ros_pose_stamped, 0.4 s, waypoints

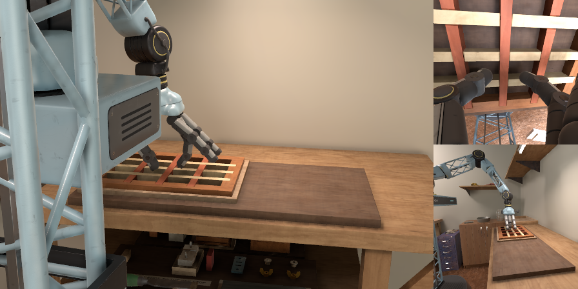R 697 78 913, 2 -14 -99, 11 -98 14, 43, tips 0 -34 176, 30 117 164, 0 33 178, -30 118 162. Base. Camera -465 -375 1308, 93 26 -27, 28 -96 1
pose: {position: {x: 0.6966, y: 0.0781, z: 0.9134}, orientation: {x: 0.996, y: 0.056, z: 0.007, w: 0.071}}
gripper: {position: 0.0433}
thumb: {thumb_x: 0.0000, thumb_y: -0.0338, thumb_z: 0.1756}
index: {index_x: 0.0303, index_y: 0.1168, index_z: 0.1639}
middle: {middle_x: 0.0000, middle_y: 0.0327, middle_z: 0.1776}
ring: {ring_x: -0.0303, ring_y: 0.1183, ring_z: 0.1622}
base: {forward: 0.0000, left: 0.0000, turn_left: 0.000}

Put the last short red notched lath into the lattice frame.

pose: {position: {x: 0.6742, y: 0.0758, z: 0.9543}, orientation: {x: 0.996, y: 0.056, z: 0.006, w: 0.072}}
gripper: {position: 0.0497}
thumb: {thumb_x: 0.0000, thumb_y: -0.0377, thumb_z: 0.1755}
index: {index_x: 0.0303, index_y: 0.1231, index_z: 0.1578}
middle: {middle_x: 0.0000, middle_y: 0.0356, middle_z: 0.1776}
ring: {ring_x: -0.0303, ring_y: 0.1241, ring_z: 0.1576}
base: {forward: 0.0002, left: 0.0000, turn_left: 0.000}
